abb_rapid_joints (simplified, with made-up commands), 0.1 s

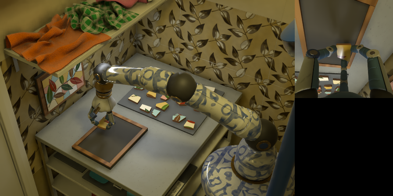R joints -32 51 -37 66 31 68 14, 642 133 68, 7 2 -100, 95 -31 6, 40, tips 0 -28 146, 24 14 146, -25 14 146. Torso joints 440. Base. Camera -162 1028 1206, 42 -63 -65, -84 -55 -1
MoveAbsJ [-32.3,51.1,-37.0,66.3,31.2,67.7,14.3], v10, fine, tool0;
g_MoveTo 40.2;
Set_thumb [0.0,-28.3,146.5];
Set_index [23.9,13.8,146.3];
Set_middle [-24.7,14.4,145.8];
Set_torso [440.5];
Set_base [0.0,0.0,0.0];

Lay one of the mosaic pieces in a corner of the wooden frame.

MoveAbsJ [-35.2,55.4,-37.1,58.6,32.6,69.9,27.5], v400, fine, tool0;
g_MoveTo 25.7;
Set_thumb [0.0,-22.8,144.2];
Set_index [16.5,9.4,143.3];
Set_middle [-19.0,11.2,143.8];
Set_base [0.2,-0.1,0.0];
